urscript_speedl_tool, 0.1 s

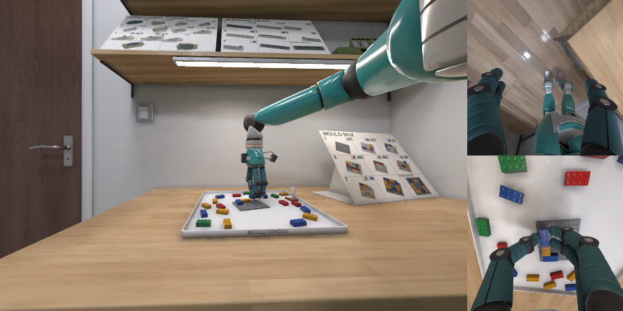R 71 125 524, 1 100 -1, 30 -2 -95, 12, tips 0 -15 145, 12 14 147, -12 14 147. L -377 -58 59, 0 100 0, 70 0 72, 126, tips 0 75 145, 12 -74 147, -12 -74 147. Base. Head -46 0. Camera 161, 0 0 100, 100 0 0

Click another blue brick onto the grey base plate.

speedl(in_tool([-0.006, 0.001, 0.023, 0.00, 0.00, 0.00]), a=5) # right
rq_move(255) # right
set_thumb([0.000, 0.000, 0.000]) # right
set_index([0.000, 0.000, 0.000]) # right
set_middle([0.000, 0.000, 0.000]) # right
speedl(in_tool([0.000, 0.000, 0.000, 0.00, 0.00, 0.00]), a=5) # left
rq_move(0) # left
set_thumb([0.000, 0.000, 0.000]) # left
set_index([0.000, 0.000, 0.000]) # left
set_middle([0.000, 0.000, 0.000]) # left
set_base([0.000, 0.000, 0.00])
set_head([0.00, 0.00])
